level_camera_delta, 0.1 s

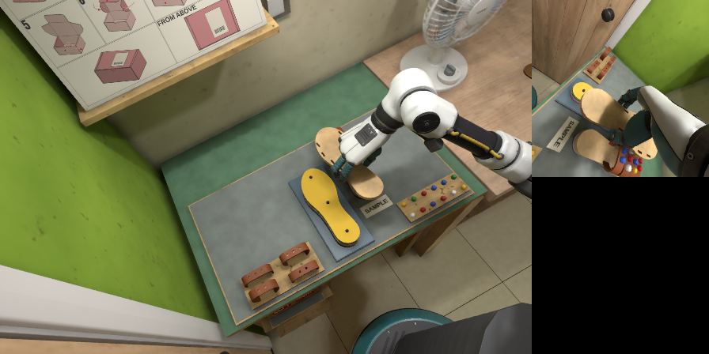R 96 712 391, -4 100 6, -90 -1 -44, 53, tips 15 20 124, 23 88 126, 6 88 125, -10 43 55, -22 42 50. Base. Camera 896, -15 87 47, 99 17 0

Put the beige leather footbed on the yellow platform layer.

R463509459503499501485t500513498i500496500m500490499r500499500l500500500 B500500500
